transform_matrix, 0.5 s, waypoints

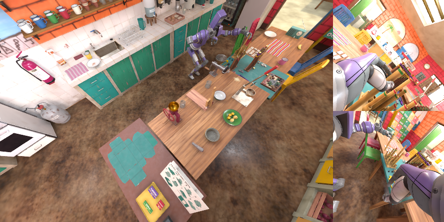R 338 -166 1036, 0 0 -100, 53 85 0, 14, tips 15 26 124, 15 68 125, 6 44 74, -10 40 66. L 558 462 997, 43 -90 -2, -90 -43 -7, 15, tips 15 -31 124, 21 -61 125, 4 -61 125, -12 -59 122. Base. Camera 1281 -1769 2131, -39 25 -89, 62 79 -5
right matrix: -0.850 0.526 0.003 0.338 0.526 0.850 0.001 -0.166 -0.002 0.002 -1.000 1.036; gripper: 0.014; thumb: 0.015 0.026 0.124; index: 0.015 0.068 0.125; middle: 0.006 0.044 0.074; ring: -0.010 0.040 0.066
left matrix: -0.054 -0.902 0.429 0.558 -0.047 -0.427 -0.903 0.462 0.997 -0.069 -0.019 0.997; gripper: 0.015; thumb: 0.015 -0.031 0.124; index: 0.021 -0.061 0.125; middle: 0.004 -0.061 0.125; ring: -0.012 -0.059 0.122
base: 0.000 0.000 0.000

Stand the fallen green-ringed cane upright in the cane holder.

right matrix: -0.850 0.526 0.002 0.338 0.526 0.850 0.001 -0.166 -0.001 0.002 -1.000 1.036
left matrix: -0.051 -0.900 0.433 0.605 -0.056 -0.431 -0.901 0.452 0.997 -0.070 -0.029 0.990; gripper: 0.001; thumb: 0.015 -0.051 0.118; index: 0.021 -0.051 0.122; middle: 0.004 -0.054 0.122; ring: -0.012 -0.056 0.121
